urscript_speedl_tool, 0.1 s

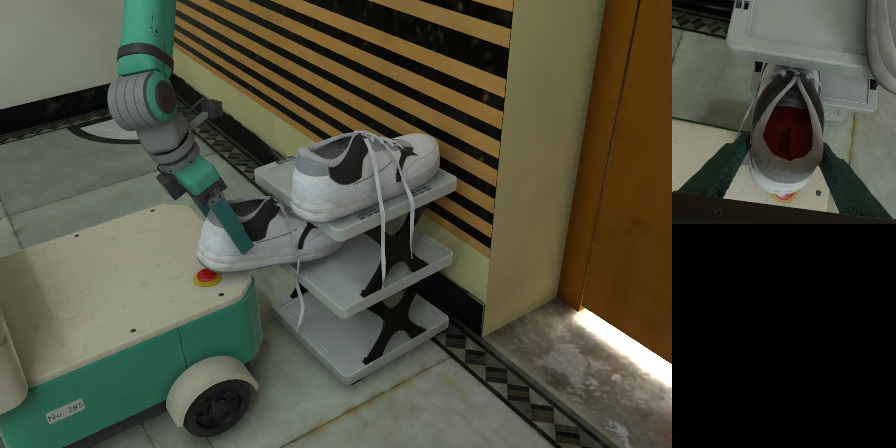R -203 603 925, 29 93 21, 59 0 -81, 86. Camera 885, -3 54 84, 100 5 0

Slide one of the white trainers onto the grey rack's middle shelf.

speedl(in_tool([0.067, 0.000, 0.050, 0.01, 0.10, 0.04]), a=5)
rq_move(104)
